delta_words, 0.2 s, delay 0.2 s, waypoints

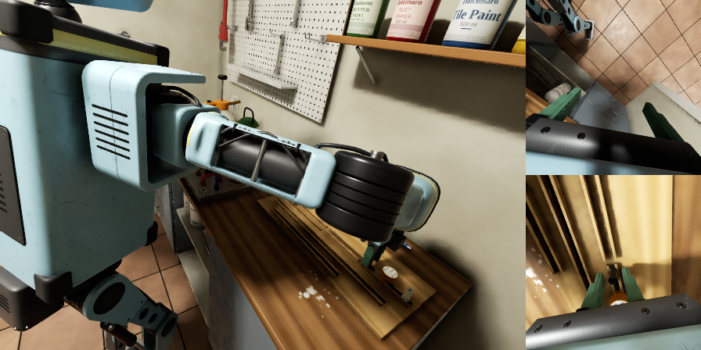R 352 488 454, 0 100 0, 84 0 54, 31. L -689 342 913, 1 100 0, -91 1 42, 110. Base. Camera 538, 6 50 86, 99 -12 0

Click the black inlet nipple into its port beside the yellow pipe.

R down 8 tipaway 0 close 31 L left 1 away 1 tipaway 0 B500500500
